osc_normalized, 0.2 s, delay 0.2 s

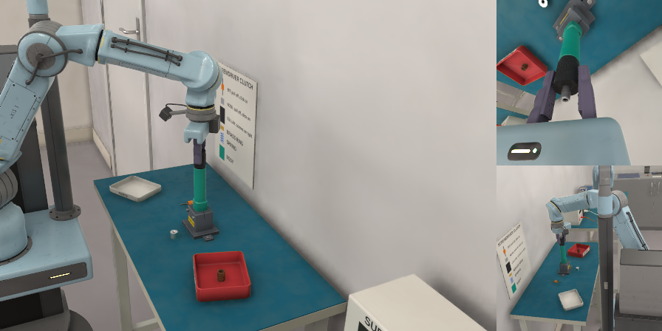R 289 474 199, 0 0 -100, -82 57 0, 28. Base. Camera 1323 71 669, -81 42 -41, 44 90 3

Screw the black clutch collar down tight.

[0.027, 0.008, 0.000, -0.008, 0.002, -0.603, 1.00, 0.000, 0.000, 0.000]
